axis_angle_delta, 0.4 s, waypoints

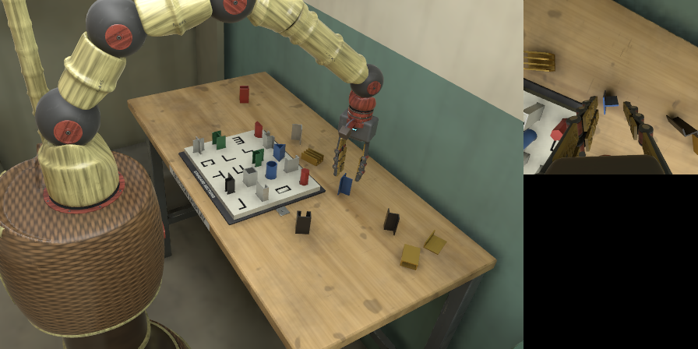R 729 -63 85, 0 0 -100, 57 -82 0, 46. Base. Camera 70 -939 876, 32 72 -61, 93 -37 4

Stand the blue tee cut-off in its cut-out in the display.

position: 0.0 0.1 -2.8; rotation: 0.48 0.63 0.61 0.3; gripper: 0.8
